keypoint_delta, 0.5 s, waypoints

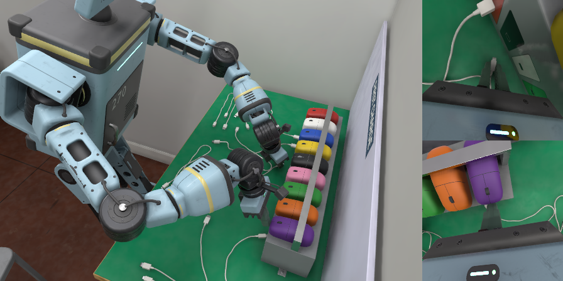R 174 791 542, 36 92 -16, -38 -1 -92, 0. L 277 902 873, 38 90 20, 47 0 -88, 11. Base. Camera 917, 2 67 74, 100 -3 0

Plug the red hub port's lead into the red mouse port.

R490501504504498500504498500 L501501500495500509505500491 B500500500
